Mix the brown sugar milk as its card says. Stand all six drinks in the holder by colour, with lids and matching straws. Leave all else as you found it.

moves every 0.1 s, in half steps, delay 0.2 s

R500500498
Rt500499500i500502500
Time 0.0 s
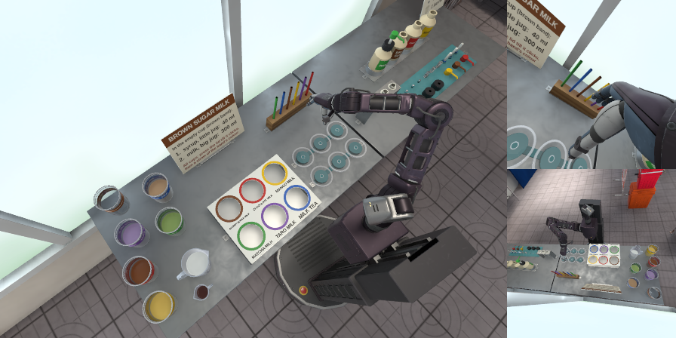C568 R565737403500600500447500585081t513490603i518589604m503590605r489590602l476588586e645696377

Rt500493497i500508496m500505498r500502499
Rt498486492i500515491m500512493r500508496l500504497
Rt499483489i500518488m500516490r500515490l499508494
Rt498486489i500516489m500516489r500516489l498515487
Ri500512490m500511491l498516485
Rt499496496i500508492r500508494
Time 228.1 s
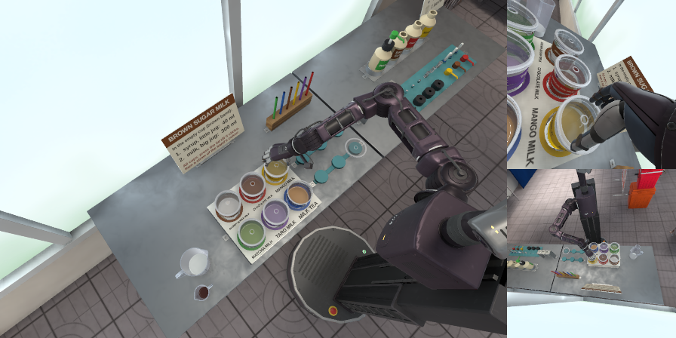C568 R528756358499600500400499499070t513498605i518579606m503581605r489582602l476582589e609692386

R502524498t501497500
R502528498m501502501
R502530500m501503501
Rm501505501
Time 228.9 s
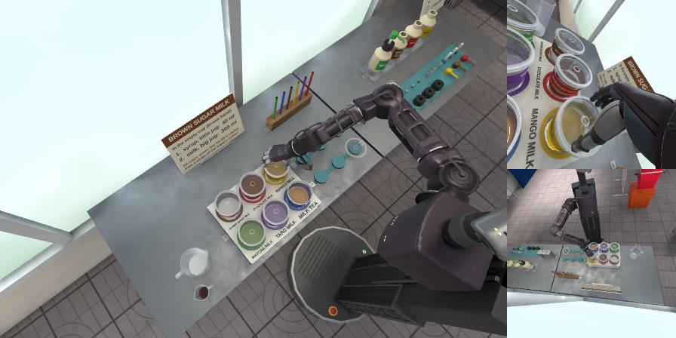C568 R527757357498600501400498499071t511497605i518581605m503578604r489582602l476582589e609693386

R506516499t504489497i500510498m500521498r500510498l500508495
R504490499t502479491i500517494m501529493r500516495l500514491
R502460500t501476489m501531490r500515495e507468507
R498426498t500486492m500511494
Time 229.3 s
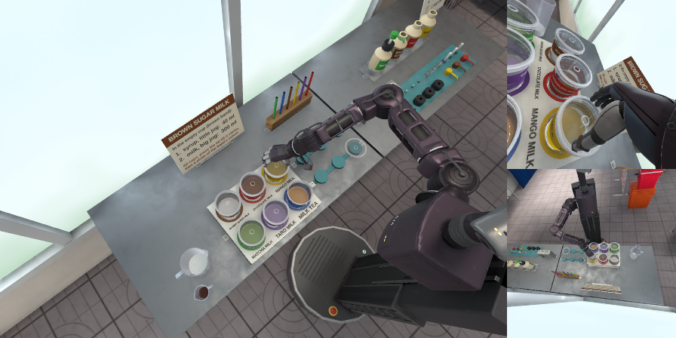C568 R528757357499600501400499499073t512497605i518583605m503581605r489584602l476583588e609693386

R501410496t500499499m499496500
R501404496t501504502m499491503
R502424498t501504503m500493503
R500462498t501503502
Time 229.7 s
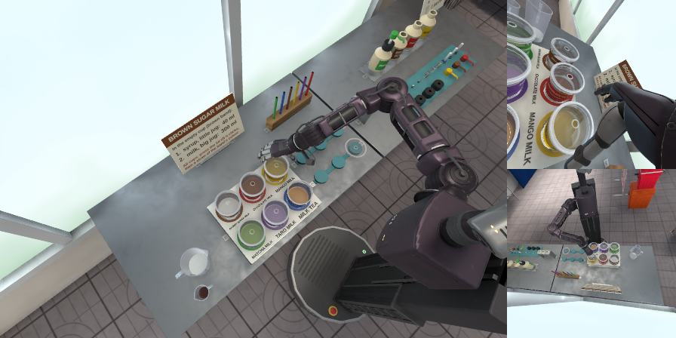C568 R528745358499600500400499499081t513475595i518598599m504606598r489599597l476596580e610686387

R500490498t500501501m500498500
R500498498t498501500
hold
hold
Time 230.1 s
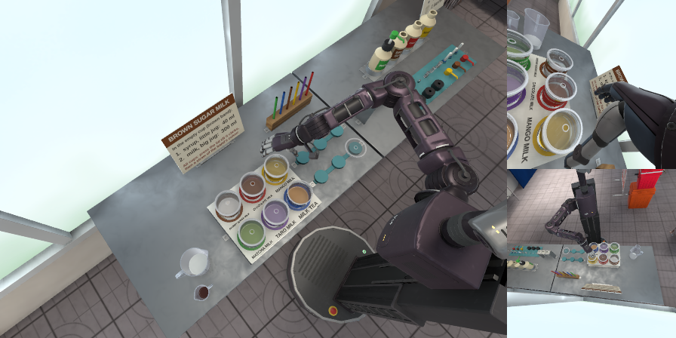C568 R528735358499600500400499499081t514480599i518598599m504599600r489599597l476596580e611681388

R501500496
R501502492498500500500
R500502486494498501500
R501502480492496501500e502522500
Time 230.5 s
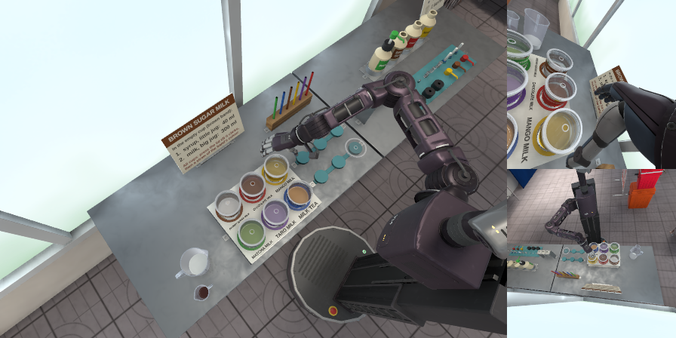C568 R528735358499600500400499499081t512481598i518598599m503598600r489599597l476596580e611681388

R501504473490496502500e506534501
R503504471488496502500e506544499
R503504469484494503500e512546500
R507502468482494503500e514552498
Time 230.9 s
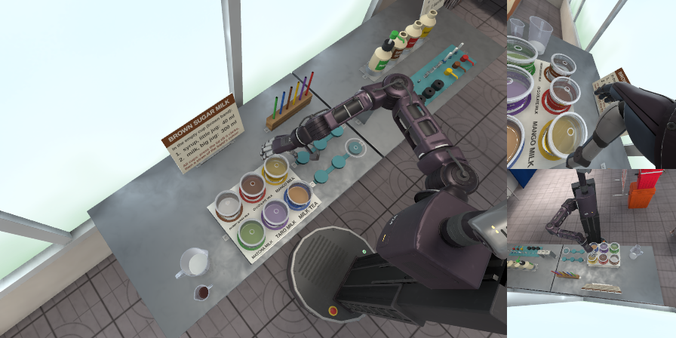C568 R528736354499600495400499497081t512481598i518598599m503598600r489599597l476596580e611685388

R509502470481496505500e520556497
R512500474481496505500e523562494
R515500479479498508500e529566491
R518500489479500508500e536572488
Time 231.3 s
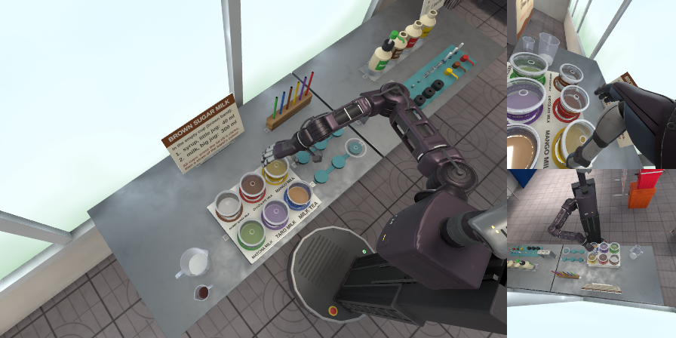C568 R529736348497599483400496494081t512481598i518598599m503598600r489599597l476596580e614695387

R522500498479502508500e542572485
R528502509479504508500e550570481
R536504520481506509500e559566478
R542506531485508509500e567564474
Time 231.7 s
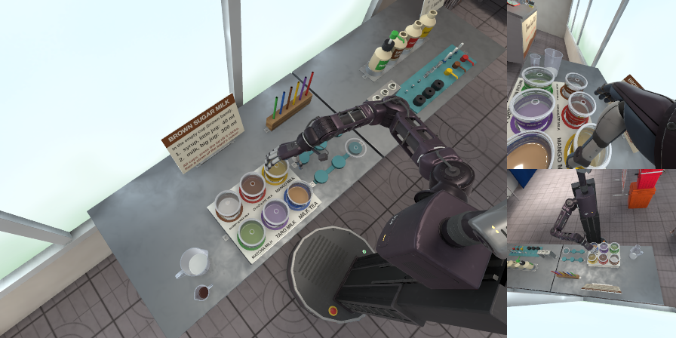C568 R532736345492595469401490494081t512481598i518598599m503598600r489599597l476596580e620709385

R550510540487512506500e570558472
R559514549489514506500e578552468
R568516555493516505500e583544465
R578518562498516502500e585536463
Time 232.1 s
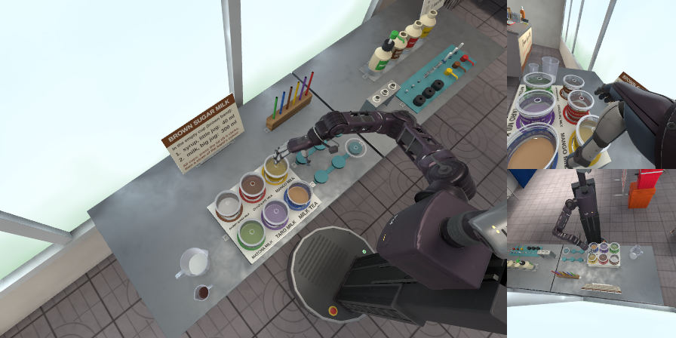C568 R540737351484590459401484501081t512481598i518598599m503598600r489599597l476596580e633721380

R586520564502516500500e587526463
R593520565504516497500e589516462
R598518562508516497500e589506462
R604514559511516494500e587496463
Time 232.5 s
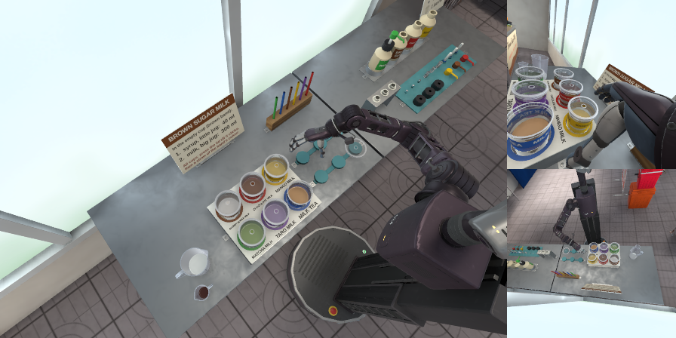C568 R556741364477588459403481513081t512481598i518598599m503598600r489599597l476596580e651729373

R605508555515514491500e583488463
R607504553516514487500e579478466
R604500547518510487500e574472469
R598494540518508487500e568466472
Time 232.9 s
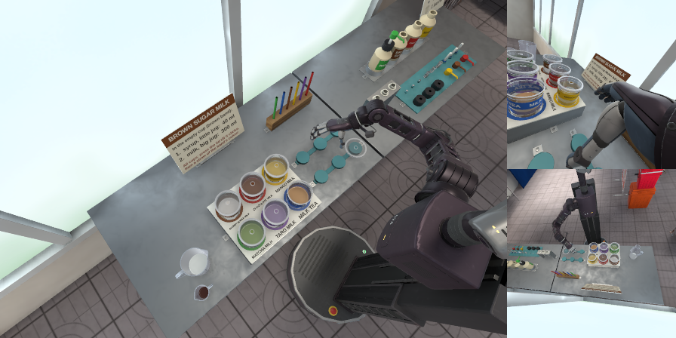C568 R576744377476591467404483522081t512481598i518598599m503598600r489599597l476596580e668729365

R591488535518506485500e561464475
R584484530518504485500e553460479
R575482525518502485500e548460482
R567480521518500485500e542462483
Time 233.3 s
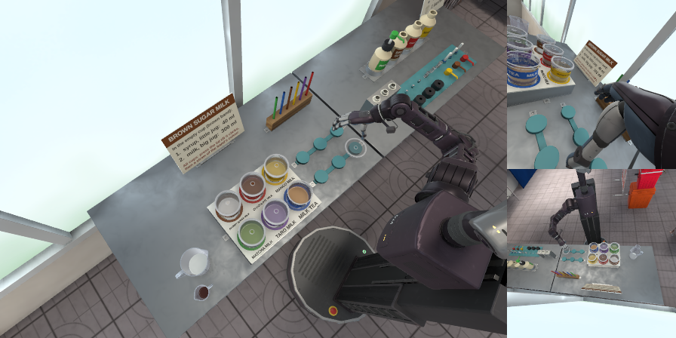C568 R597743386483596480404488527081t512481598i518598599m503598600r489599597l476596580e682723359

R556478517516500485500e532464488
R547478514514500487500e527466489
R539482512512498488500e523470492
R530484507508498490500e519476493
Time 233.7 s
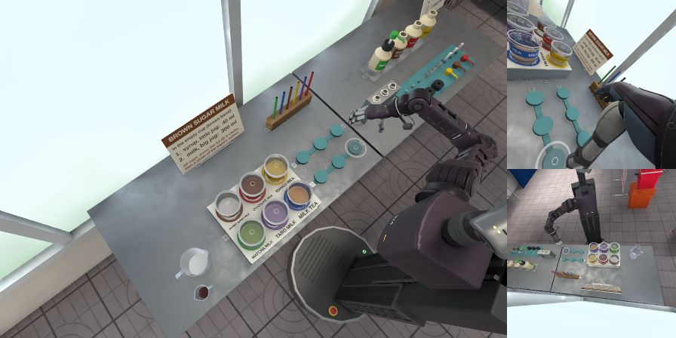C568 R612739391492599492404494527081t512481598i518598599m503598600r489599597l476596580e691715355

R523488504507498493500e513480496
R515492504505500495500e510486496
R506494501
hold
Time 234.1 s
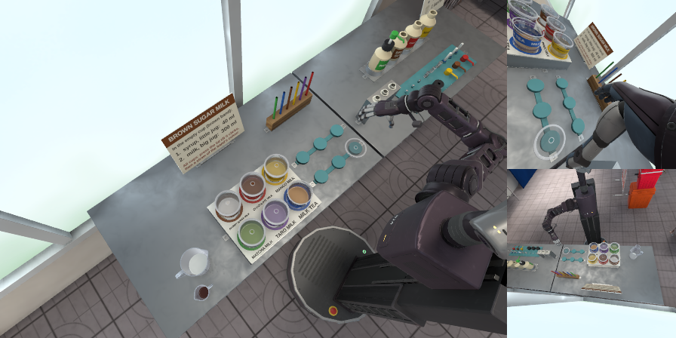C568 R619736393498600499403499525081t512481598i518598599m503598600r489599597l476596580e695710353

hold
hold
hold
hold
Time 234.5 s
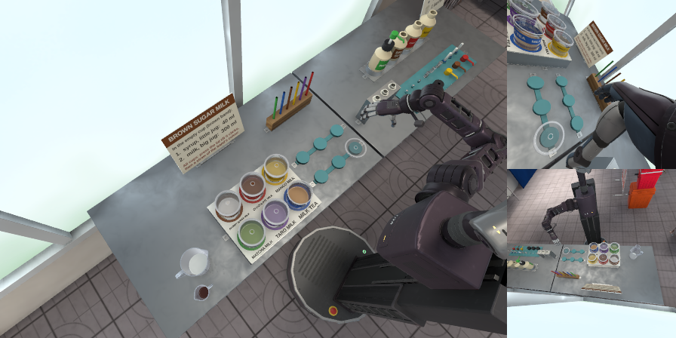C568 R620735393500600500403500526081t512481598i518598599m503598600r489599597l476596580e695709353

R496500499
R494500499
hold
hold
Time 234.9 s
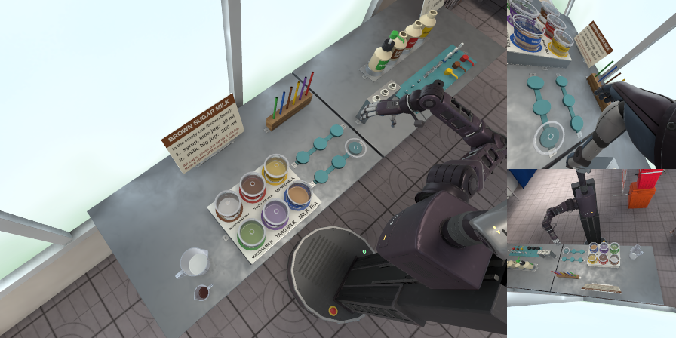C568 R620735393500600500403500526081t512481598i518598599m503598600r489599597l476596580e695709353

hold
R500546500500492498500
R500590500500488498500
R500616500500488500500
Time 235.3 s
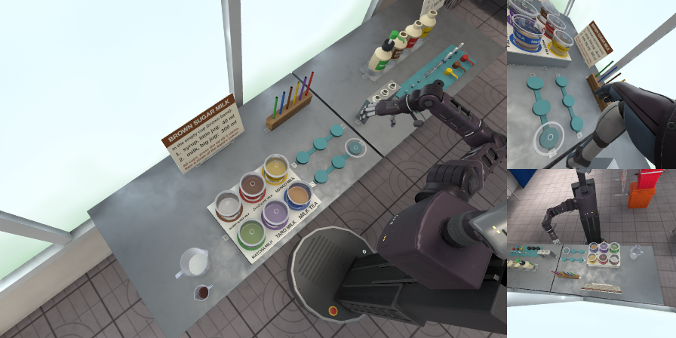C568 R620735393500600500403500526081t512481598i518598599m503598600r489599597l476596580e695709354

R498614498502492500500
R498614498502494500500
R500614498
R500616498500498500500
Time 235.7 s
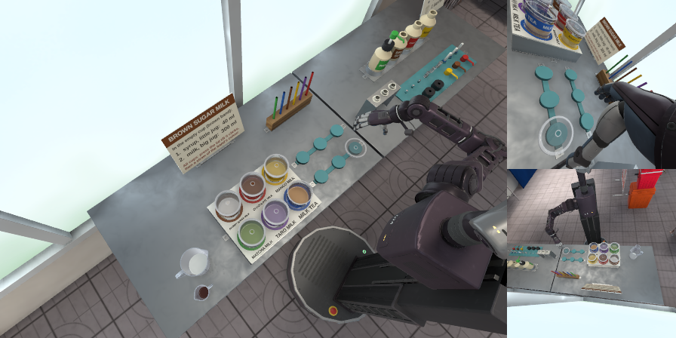C568 R620756394500600500402500518081t512481598i518598599m503598600r489599597l476596580e695714351

R498608498
R498568498
hold
hold
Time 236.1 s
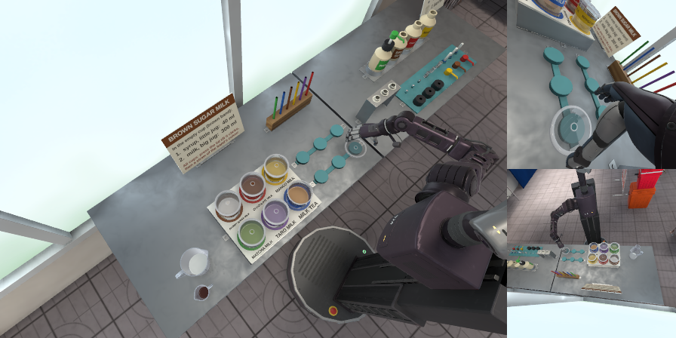C568 R620779393500600499401500516081t512481598i518598599m503598600r489599597l476596580e691721349

hold
hold
R498500500
R498498500
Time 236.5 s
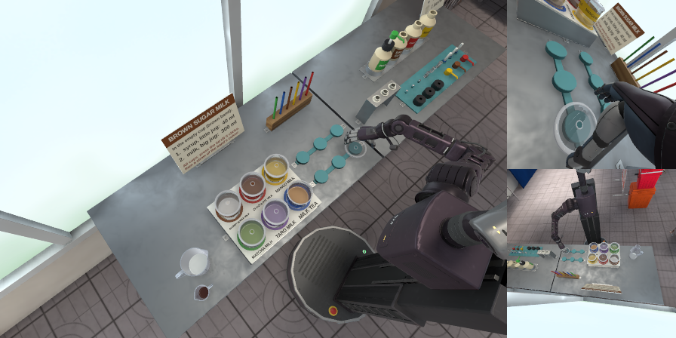C568 R620782393500600500401500516081t512481598i518598599m503598600r489599597l476596580e690723348

R498498500
hold
hold
R498530500
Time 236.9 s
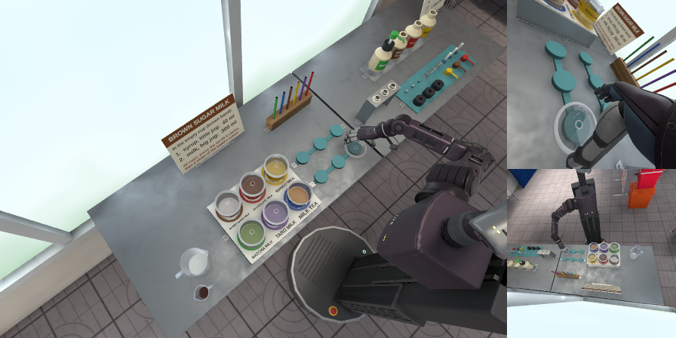C568 R620782394500600500401500516081t512481598i518598599m503598600r489599597l476596580e690723349

R498558502
R498562502
R498544500
R498524498
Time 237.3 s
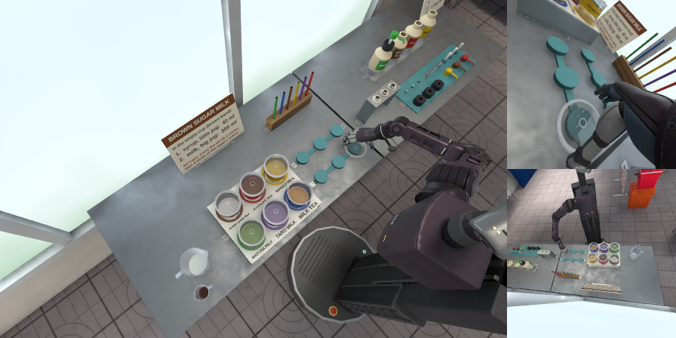C568 R620788394500600500401500516081t512481598i518598599m503598600r489599597l476596580e689725348

hold
hold
hold
Rt498502502i500497502m500496502r500495502
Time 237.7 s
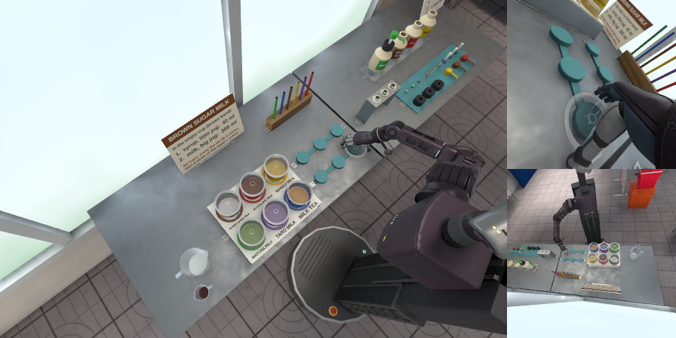C568 R620794394500600500401500516081t512481598i518598599m503598600r489599597l476596580e686728348

Rt499507503i501495502m500495501r499495502
Rt498507503i502495502m499494501r497494502
Rt497508503i502495502m499494501r497494502
Rt498510504i501495502r498494502
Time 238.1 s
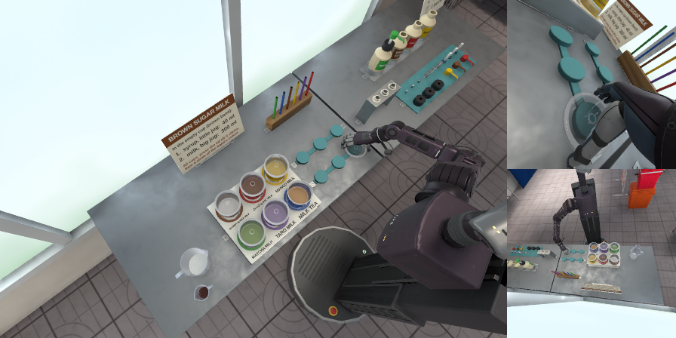C568 R620794394500600500401500516081t511482600i518596601m503595601r489595598l476596580e686728348

Rt498510503i500495502m499495501r500494502
Rt496511503i500495502m499495501r500494501
Rt496514503i500494502
Rm499494501r500495501
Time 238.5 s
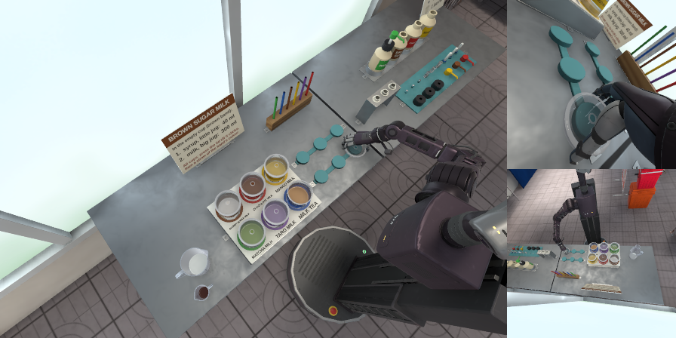C568 R620793394500600500401500516081t509486602i520592602m502593601r487590600l476596580e686728348

Rt499514504i500495501
Ri500496501
hold
hold
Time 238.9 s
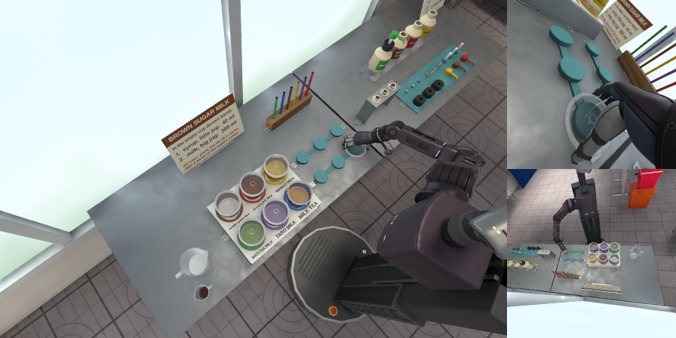C568 R620793394500600500401500516081t507486601i520591602m502593601r487589600l476596580e686728348

R495472495500498500500
R490444490500492502500
R473432474500478502500
R454442459500468500500
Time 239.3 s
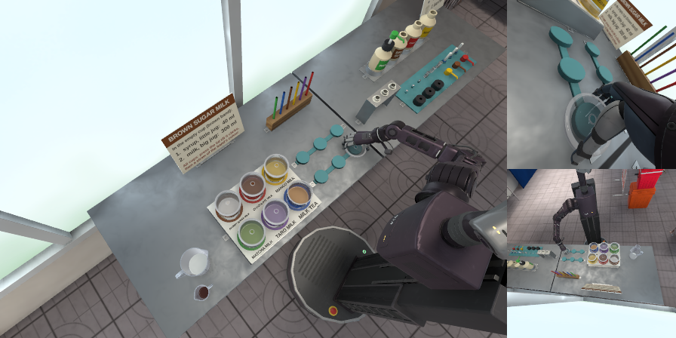C568 R620792394500600500401501516081t507486601i520591602m502592601r487589600l476596580e687727348

R445454451500460500500
R443462451500458500500
R445466451500460500500
R444466449500460500500
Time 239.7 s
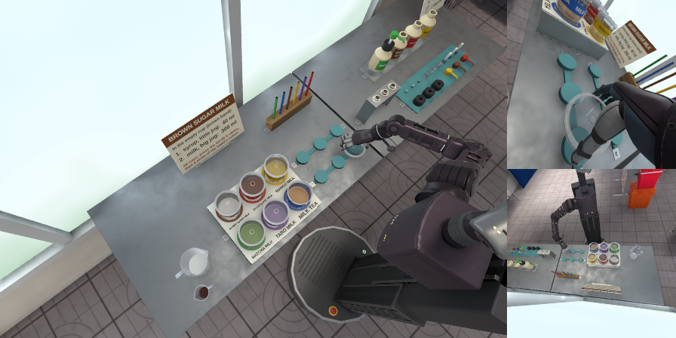C568 R612780387500600500400500497081t507486601i520591602m502592601r487589600l476596580e688722353

R444466449500460500500
R445466451498458500500
R445466451498458500500
R445468451500460500500
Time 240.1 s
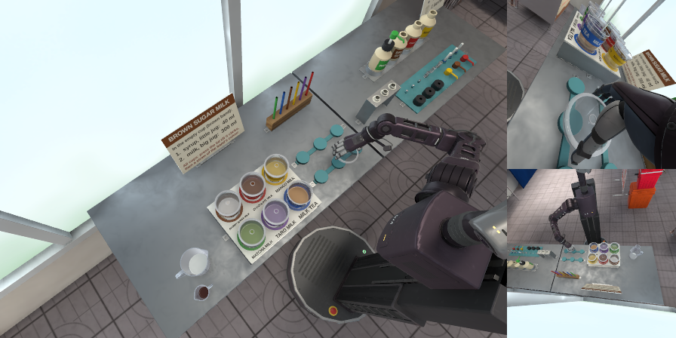C568 R602773377500600501405500469081t507486601i520591602m502592601r487589600l476596580e683719361

R445466451500460500500
R444466449498460500500e439510533
R444466449498460500500e433504536
R444466449500460502500e429498537
